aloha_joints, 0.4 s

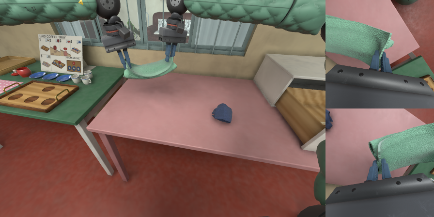R joints 115 42 -99 104 115 -87 46, 733 -129 282, -4 13 -99, -26 96 14, 12. L joints 117 38 -98 111 -67 83 -93, 681 61 281, 3 -14 -99, -26 96 -14, 7. Torso joints 507. Base. Camera 146 -10 494, 75 -11 -66, -15 -99 0
[2.036, 0.671, -1.709, 1.943, -1.176, 1.441, -1.628, 0.06, 2.014, 0.733, -1.731, 1.816, 2.011, -1.527, 0.798, 0.11, 0.507, 0.000, 0.000, 0.000]

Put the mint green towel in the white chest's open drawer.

[2.037, 0.667, -1.709, 1.941, -1.176, 1.444, -1.629, 0.04, 2.014, 0.737, -1.731, 1.817, 2.011, -1.527, 0.795, 0.06, 0.507, -0.002, -0.041, -0.045]
